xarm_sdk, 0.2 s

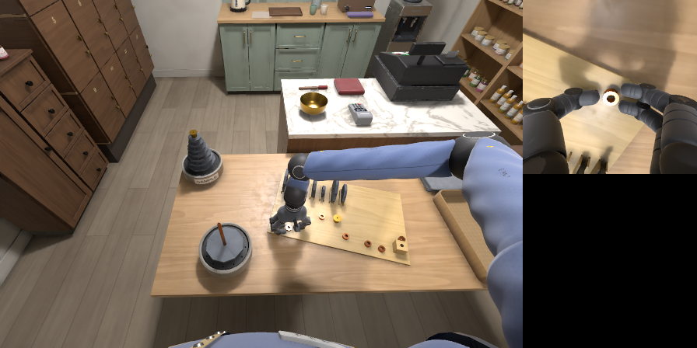R 598 -118 811, 1 0 -100, -10 99 0, 30, tips 0 -27 158, 15 25 159, -15 25 159. Base. Head 0 50. Camera 134 -6 1728, 64 0 -77, 0 -100 0
arm.set_servo_cartesian([598.5, -118.1, 811.4, -179.7, 0.3, -174.1])
arm.set_gripper_position(166)
arm.move_thumb(0.0, -27.3, 158.1)
arm.move_index(15.2, 24.9, 159.1)
arm.move_middle(-15.2, 25.0, 159.2)
base.move(0.0, 0.0, 0.0)
head.move(0.1, 49.9)

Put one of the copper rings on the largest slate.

arm.set_servo_cartesian([598.2, -119.2, 812.7, -179.7, 0.4, -174.1])
arm.set_gripper_position(170)
arm.move_thumb(0.0, -27.2, 158.2)
arm.move_index(15.2, 25.7, 159.4)
arm.move_middle(-15.2, 26.1, 159.9)
base.move(0.1, -0.1, 0.0)
